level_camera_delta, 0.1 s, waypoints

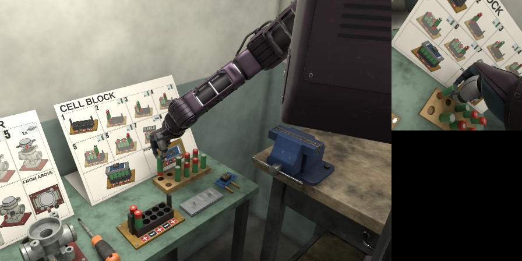R -98 514 803, 0 100 0, -67 0 74, 5, tips 12 27 105, 13 53 106, 6 37 57, -8 34 51, -17 33 47. Camera 1415, 1 47 89, 100 -2 0

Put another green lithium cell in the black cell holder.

R500470470500501500495t500508498i501492498m500500499r500500500l500500500
